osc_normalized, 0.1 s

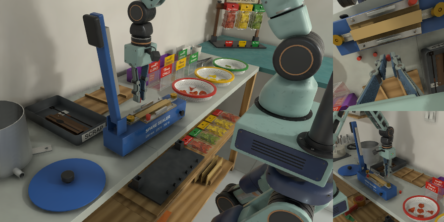R 483 54 877, 0 0 -100, 4 100 0, 14. Base. Camera -65 735 1307, 47 -74 -49, -82 -57 7

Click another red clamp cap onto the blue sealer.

[-0.037, 0.084, 0.048, 0.000, 0.000, 0.000, 0.88, 0.000, 0.000, 0.000]
